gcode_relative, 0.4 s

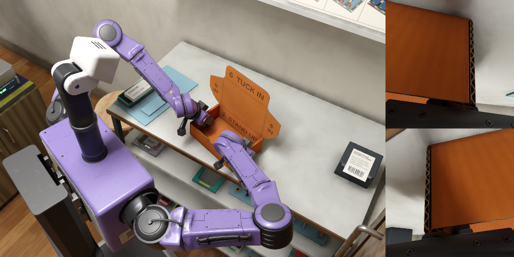R 541 -141 31, 61 2 -79, -3 100 0, 13. L 533 84 28, 60 2 -80, -3 100 0, 14. Base. Camera -122 -623 1131, 40 49 -77, 77 -63 0

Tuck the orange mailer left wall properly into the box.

T1 G91 G1 X-1.3 Y0.0 Z10.5 A0.4 B2.4 C0.3 S28.1
T2 G91 G1 X0.5 Y-0.5 Z22.2 A0.0 B-0.1 C0.3 S24.9
